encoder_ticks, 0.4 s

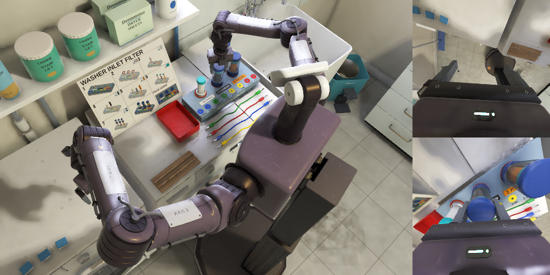R joints 88 54 -103 69 -76 4 146, 541 -408 136, 0 0 -100, -65 -76 0, 55. L joints -23 128 21 109 -72 30 129, 438 367 326, 0 0 -100, 0 -100 0, 110. Torso joints 851. Base. Camera -34 510 1320, 28 -43 -86, -79 -61 5
3048,2660,876,2836,1188,2094,3715,55,1792,3499,2290,3292,1233,2389,3513,110,851,0,0,2048

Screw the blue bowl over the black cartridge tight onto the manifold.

3045,2660,879,2834,1187,2092,3739,70,1792,3499,2290,3292,1233,2389,3512,110,851,0,0,2048
